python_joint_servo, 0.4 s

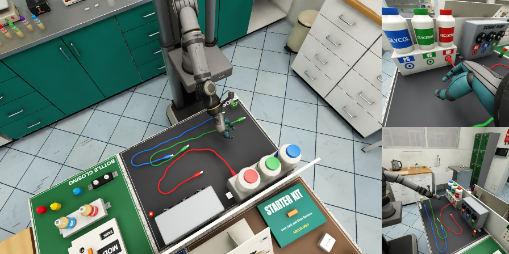R joints 45 15 31 114 53 13 -12, 559 -60 99, 34 56 -75, 78 -62 -10, 14, tips 13 20 105, 13 59 105, 5 36 62. Torso joints 535. Base. Camera 840 -330 899, -43 14 -89, 43 90 -6
arm.servo_j([0.789, 0.263, 0.537, 1.984, 0.918, 0.227, -0.207])
arm.gripper.move(0.014)
arm.move_thumb(0.013, 0.020, 0.105)
arm.move_index(0.013, 0.059, 0.105)
arm.move_middle(0.005, 0.036, 0.062)
torso.move(0.535)
base.move(0.000, 0.000, 0.000)

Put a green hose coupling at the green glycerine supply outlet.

arm.servo_j([1.007, 0.288, 0.698, 2.051, 1.171, 0.441, -0.808])
arm.move_thumb(0.013, 0.020, 0.104)
